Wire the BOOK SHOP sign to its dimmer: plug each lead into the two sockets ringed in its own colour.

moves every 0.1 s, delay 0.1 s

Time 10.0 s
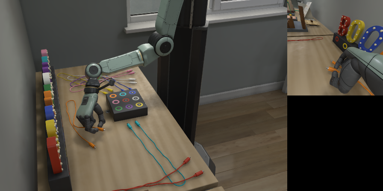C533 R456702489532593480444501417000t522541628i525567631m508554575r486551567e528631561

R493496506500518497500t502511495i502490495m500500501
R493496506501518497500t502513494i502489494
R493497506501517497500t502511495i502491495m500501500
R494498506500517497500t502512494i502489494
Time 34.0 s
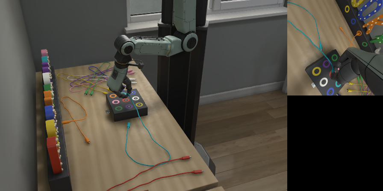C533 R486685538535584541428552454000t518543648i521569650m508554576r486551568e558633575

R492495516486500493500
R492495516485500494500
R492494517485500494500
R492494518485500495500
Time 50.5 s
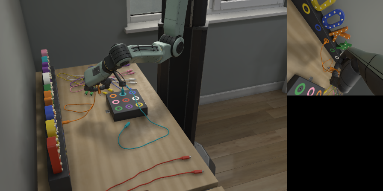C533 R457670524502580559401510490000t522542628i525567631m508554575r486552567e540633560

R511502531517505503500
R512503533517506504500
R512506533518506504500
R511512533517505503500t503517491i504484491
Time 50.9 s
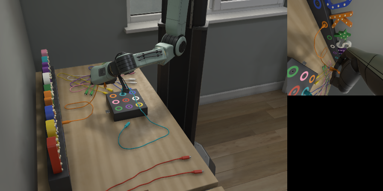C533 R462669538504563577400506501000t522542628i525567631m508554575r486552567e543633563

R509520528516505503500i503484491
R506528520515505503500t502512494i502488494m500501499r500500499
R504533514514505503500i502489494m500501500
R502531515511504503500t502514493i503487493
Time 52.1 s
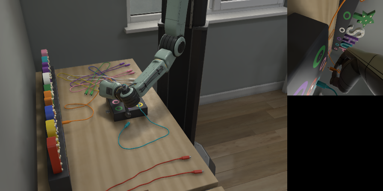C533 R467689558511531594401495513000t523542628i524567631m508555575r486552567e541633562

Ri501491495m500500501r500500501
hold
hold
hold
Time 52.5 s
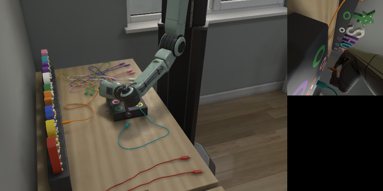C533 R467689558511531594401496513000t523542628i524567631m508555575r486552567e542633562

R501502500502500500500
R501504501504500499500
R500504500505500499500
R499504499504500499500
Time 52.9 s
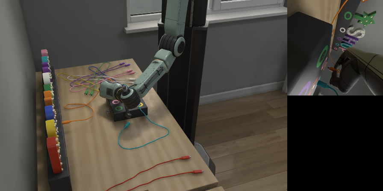C533 R468690558511528595401496513000t523542628i524567631m508555576r486552567e541633560

R499504499
R500503500
R501503500
R501503500
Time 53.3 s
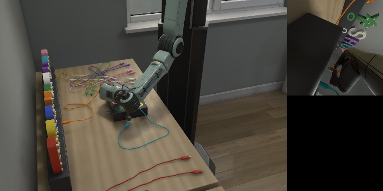C533 R467692558512525596401496513000t523542628i524567631m508555576r486552567e539633558

R500503500
R499503500
R500504500i502490495
R500504500t502512494i502488493
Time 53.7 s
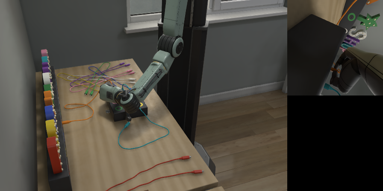C533 R467693558511525596401496513000t522542628i524567631m508555576r486552567e538633558

R500504501t503514493i503486492
R501504501t504515492i503485491
R501504501t504517491i504483490
Rt504519490i503481488
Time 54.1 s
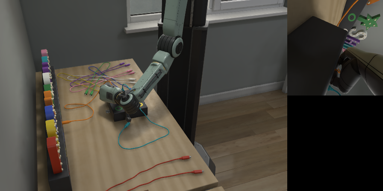C533 R467693558511525596401496513000t522542628i526567631m508555576r486552567e538633557

hold
Ri504482489
hold
R501503502
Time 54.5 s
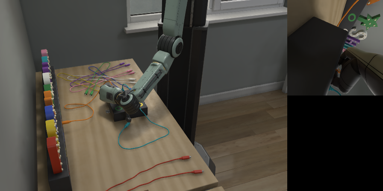C533 R467694558511525596401496513000t521542628i525567631m508555576r486552567e538633557

R501504502
R502505503
R502506503
R502507503
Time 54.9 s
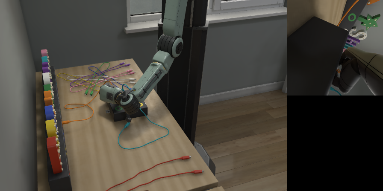C533 R467694558511525596401496513000t521543628i524567631m508555576r486552567e538633557

R502508502
hold
R501506502t503518490
R501507502
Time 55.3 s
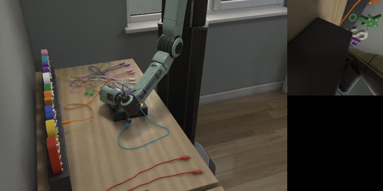C533 R467695558511525596401495513000t521543628i524567631m508555576r486552567e538632557

R501508502
R501508502
R501508503
hold
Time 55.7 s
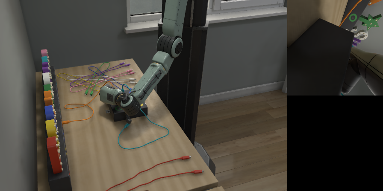C533 R467696558511525596401495513000t519543628i524568631m508555576r486552567e537632556

hold
R501504503t505513494i503485492
R501501503t502505498i501495497
Rt500499500i500500501
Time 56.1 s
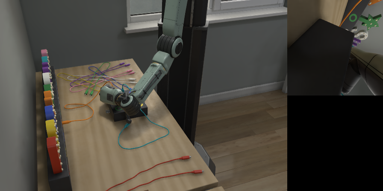C533 R467696558511526596401495513000t519543628i525567631m508555576r486552567e537632556

R502502502i499501500
Rt500499500i500501500
R501500501
R500499497t500497500i500502500
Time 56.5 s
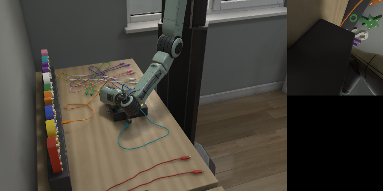C533 R468696558511525596401496513002t518541628i524570631m508555576r486552567e538633557

R500497493t501492502i499508499m500499504r500498503
R499492488t503493501i499509499m500498508r500497507
R499487485t503497500i499505499m500498509r500497508
R498483485t502501500i500501500m500499508r500499507
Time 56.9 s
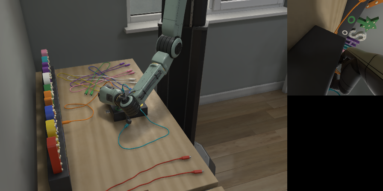C533 R467693554512525596401496513012t520534629i523578630m508553582r487549572e537632555

R498482488i500499500m500500506r500500505
R499486492t501501500r500500504
R500492495
hold
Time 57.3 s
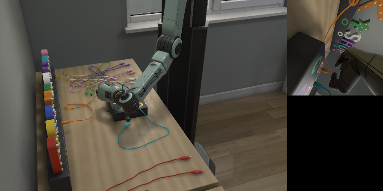C533 R467687550511525596401496513010t522536629i523578630m508552589r487549579e537632554

Rm500500501
hold
hold
R500493500
R500486500
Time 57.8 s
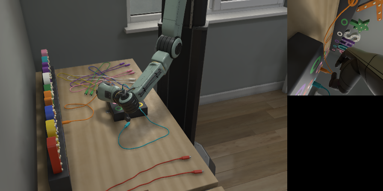C533 R467686549512525596401496513010t522536629i523577630m508552590r487549580e537632554

R499479501497500501500
R498474503494500501500
R495472508491500501500
R491473512488500501500
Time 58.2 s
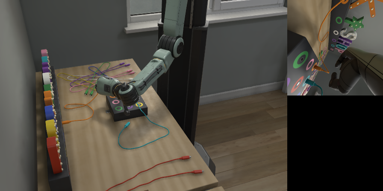C533 R466678550511530595401496513010t522536629i523577630m508552590r487549580e540633558

R486478517486499501500
R482486524484499501500
R480493527483499502500
R479496527482499502500
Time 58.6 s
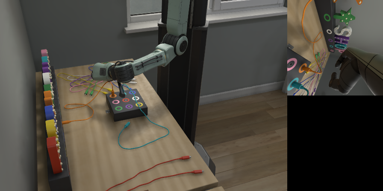C533 R460669557510550586401498513010t522536629i523577630m508552590r487549580e545634567

R480498526482499502500
R480500525482499502500
R481501525483499502500
R481501524482499502500
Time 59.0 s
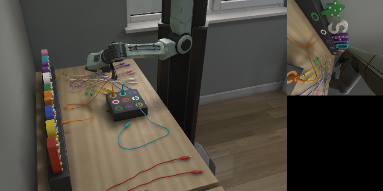C533 R452669568508572569401499513010t522536629i523577630m508552590r487549580e551634571

R481502524482499503500
R481504524482499503500
R482506524482499502500
R482508523482499502500
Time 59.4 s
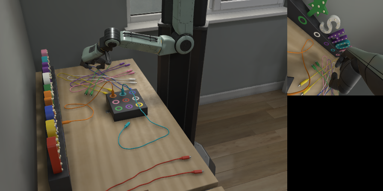C533 R443671577505588547401499512010t522536629i523577630m508552590r487549580e553633570

R482513522482499502500
R483518521482499502500
R487523518482499502500
R491529513481500502500
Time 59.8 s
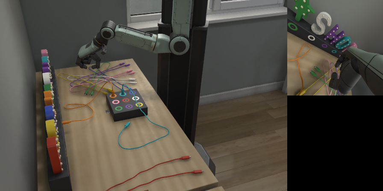C533 R435676586502598521401500511010t522536629i523577630m508552590r487549580e549634568

R495535508481500502500
R498540504482499502500
R499540503484499502500
R500536502488500502500
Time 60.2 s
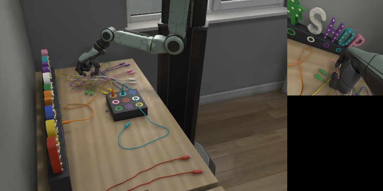C533 R433691589500600493400500509010t522536629i523577630m508552590r487549580e545634569

R500528501492500501500
R500519500
R500510499
R501505499
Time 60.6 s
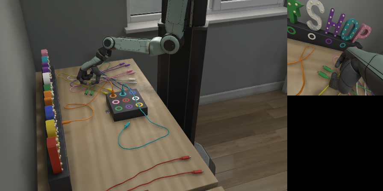C533 R432703589498598479400500509010t522536629i523577630m508552590r487549580e542633571

R501502500
hold
hold
hold
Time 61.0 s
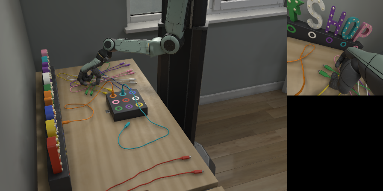C533 R432705589498598480400500509010t522536629i523577630m508552590r487549580e542633571

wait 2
R497502497
R493504494
R491505492
R491505491
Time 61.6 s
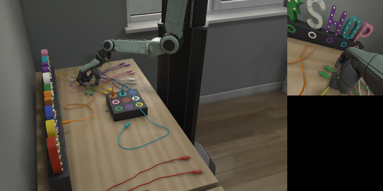C533 R431706588498598480400500509010t522536629i523577630m508552590r487549580e541633571

R491507492
R492509493499499500500
R496510496
R498509499
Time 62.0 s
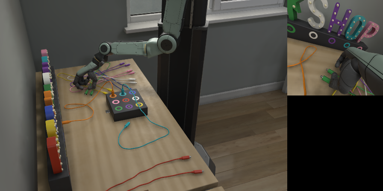C533 R427709584498598479400500508010t522536629i523577630m508552590r487549580e537633572

R497505500500501500500
R494501501500502500500
R493501501500502500500
R493501500
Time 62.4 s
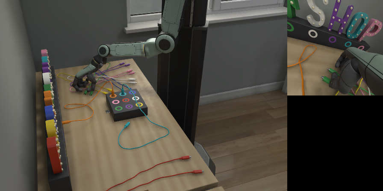C533 R425711584498598479400500510010t522536628i523577630m508552590r487549580e535633573

R493501500500502500500
R492501500
R492501500
R493502501501501500500
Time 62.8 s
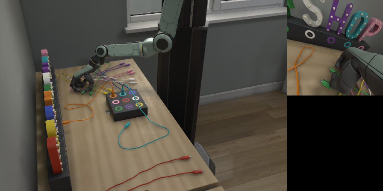C533 R422712585498598479401501512010t522536629i523577630m508552590r487549580e532632573

R497504501
R500505500
R502505499
R502504499
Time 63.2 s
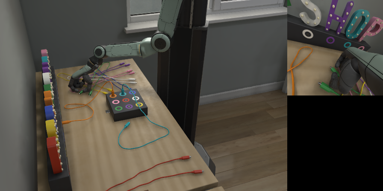C533 R420713585498598480401501513010t522536628i523577630m508552590r487549580e530632574

hold
R501502500
hold
Rt500499501
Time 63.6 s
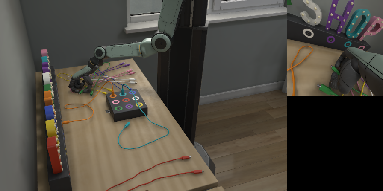C533 R420714585498598480401500513010t522536628i523578630m508552590r487549580e531632574

Rt500500501i500498500
Rt500504500i501495500
hold
Ri501495500
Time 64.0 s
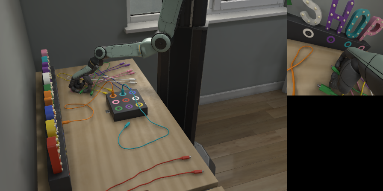C533 R420714585498598480401500513008t522537628i524576630m508552590r487549580e531632574

Ri500495500
Rt500496500i500498500
Rt501504498i501494497m500500498r500500499
Rt501512494i502487493m500500496r500500496
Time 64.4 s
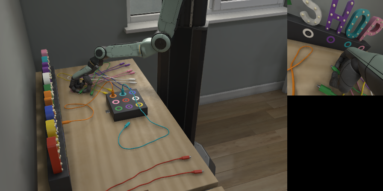C533 R420714585497598480401500513005t522539628i524572631m508552590r487549580e531632574

Rt502519492i503483491
Rm500500496r500500496
Ri503485492m500500496r500500497
R501499500t503515493i503484492m500500496r500500497
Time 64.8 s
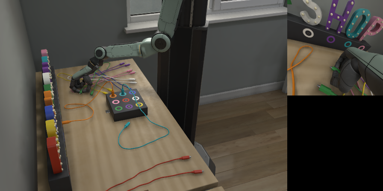C533 R420714585497598480401500513000t522543626i525569629m508552585r487549576e531632574

R501496500t503515493m500500496r500501497
R501493499t503516492i502483491m500500496r500501497
R500491500t503512495i501487493m500500496r500501497
R500488500t503508497i500491496m500500497r500501497
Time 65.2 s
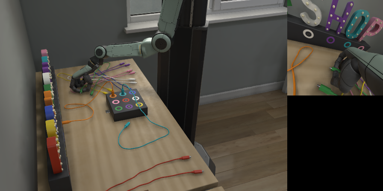C533 R421712585498598480401500513000t520543627i527568630m508552580r487550572e532632573

R500485500t503506498i499493497m500501497r500501497
R500479500499502500500
R500473499499504499500m500502499r500501498
R500466499498506498500
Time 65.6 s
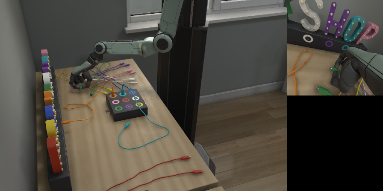C533 R421705585497598479401500514000t521542628i525569631m508553576r487551568e533633573

R500461498498508498500t502509496i501490494r500501500
R501456495498512497500t503511495i502489493
R502453491497514496500t503513494i503487492
R503457480496515496500t503515493i503485492
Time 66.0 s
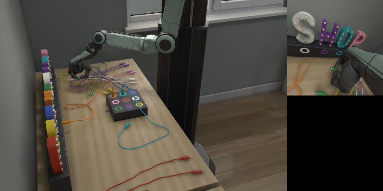C533 R421688584497597477404504527000t521542628i524568630m508555576r487552567e536633571

R505466468496516496500t503516492i502484491
R506477459496517495500t504517491i501484490
R506486455496517495500
R506493453496517495500
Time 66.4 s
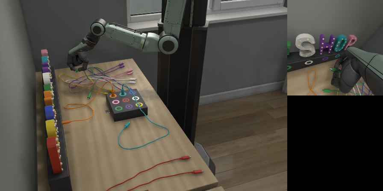C533 R423673571496596472414511549000t519543627i524568630m508555576r487552567e537633569

R507497453496516495500
R507501453496516495500
R507505453496517496500
R507512454496517496500
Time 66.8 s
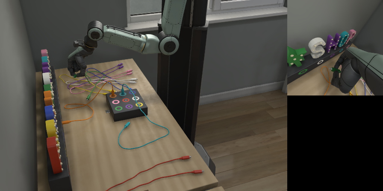C533 R425671550495595468430520569000t519543627i524568630m508555576r487552567e535633566

R506520457496517495500
R505531466496516495500
R503541477496515496500
R497547487496515496500
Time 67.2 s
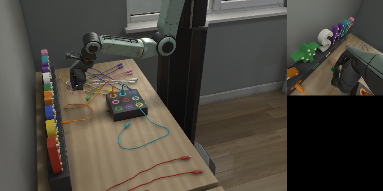C533 R428680532492593465452527583000t519543627i524568630m508555576r487552567e530632561

R491545492496513497500
R484532493497510498500
R479517492498506499500
R481507494499503499500
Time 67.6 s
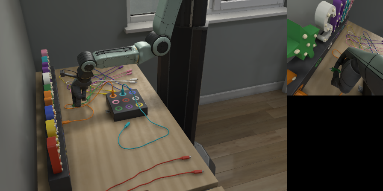C533 R424699527489592462470534589000t519543627i524568630m508555576r487552567e522630557

R487503497t504516492
R493500498t504515493i503485491
R498500499t503510495i502489493m500500499r500500499
Rt503506498i501493496
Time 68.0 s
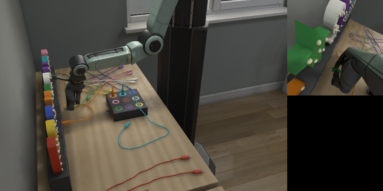C533 R418701525489592461473535590000t518543627i525568630m508555576r487552567e515627554

hold
hold
Rt503507497
hold
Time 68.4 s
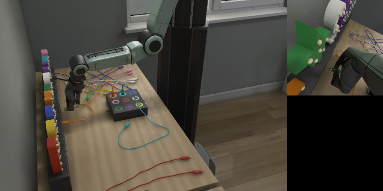C533 R418701525489592461473535590000t518542628i524568630m508555575r487552567e515627554

hold
R495500498501507500500
R491500496501513499500
R493500496501513499500t503508496i502492495m500500501r500500501
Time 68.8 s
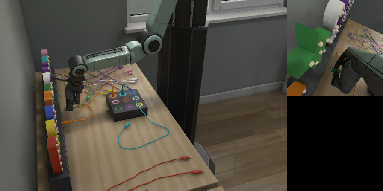C533 R416701524486592463479534592000t518542628i525568630m508555575r487552567e513627554

R498501498500511498500t503507497i502492496
R500500498500506499500
R498499498500502500500i501493496
R497500499
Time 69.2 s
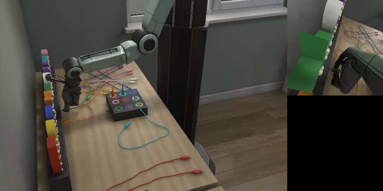C533 R415701523483592465491534594000t518542627i526568630m508555576r487552567e508624550

R496500499
R497500499
R497499499
R496499499t503509496i501491495
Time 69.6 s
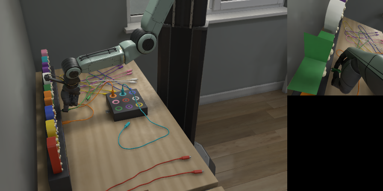C533 R414701523483592465492534594000t518542627i525568630m508555576r487552567e507623550

R496499498t504511495i502489494
R495499498t504512495i502487493
R494499498t505514494i503486492
R494499497t505516492i503484490
